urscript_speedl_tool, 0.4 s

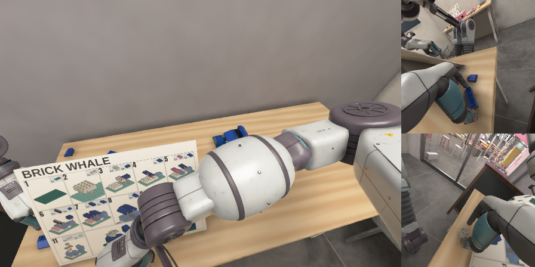R -169 538 48, 1 100 -1, -95 0 -30, 23, tips 21 28 153, 22 88 155, 9 54 93. L -496 566 180, -1 100 1, -77 -1 64, 47, tips 22 -12 153, 22 -104 155, 9 -54 93. Base. Head 11 46. Camera 595, 0 72 69, 100 0 0

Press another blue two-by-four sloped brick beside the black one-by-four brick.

speedl(in_tool([0.000, 0.000, 0.000, 0.00, 0.00, 0.00]), a=5) # right
rq_move(205) # right
set_thumb([0.000, 0.000, 0.000]) # right
set_index([0.000, 0.000, 0.000]) # right
set_middle([0.000, 0.000, 0.000]) # right
speedl(in_tool([0.000, 0.000, 0.014, 0.00, 0.00, 0.00]), a=5) # left
rq_move(160) # left
set_thumb([0.000, -0.006, 0.003]) # left
set_index([0.000, 0.004, 0.001]) # left
set_middle([0.000, 0.000, 0.000]) # left
set_base([0.000, 0.000, 0.000])
set_head([0.00, 0.00])
